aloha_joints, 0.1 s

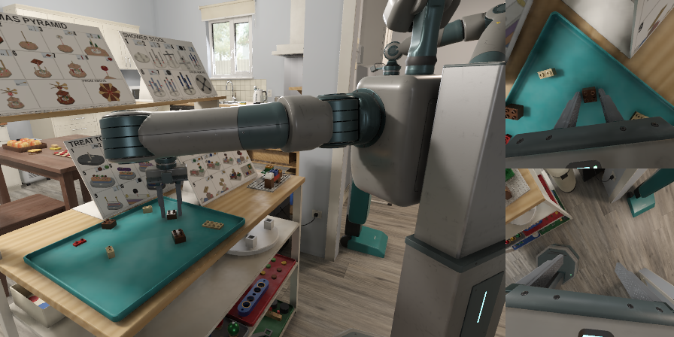R joints -15 130 21 118 126 -74 35, 460 -388 305, 0 0 -100, 0 -100 0, 128. L joints 83 79 -95 103 86 -79 12, 497 551 25, 0 0 -100, -20 -98 0, 44. Torso joints 674. Base. Camera -431 671 458, 87 -40 -30, -42 -91 -1
[1.443, 1.387, -1.650, 1.795, 1.503, -1.374, 0.215, 0.34, -0.263, 2.274, 0.367, 2.054, 2.197, -1.296, 0.619, 1.00, 0.674, 0.000, 0.000, 0.000]

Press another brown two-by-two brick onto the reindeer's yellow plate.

[1.439, 1.385, -1.651, 1.794, 1.500, -1.368, 0.216, 0.34, -0.263, 2.274, 0.367, 2.054, 2.197, -1.296, 0.619, 1.00, 0.674, 0.000, 0.000, 0.000]
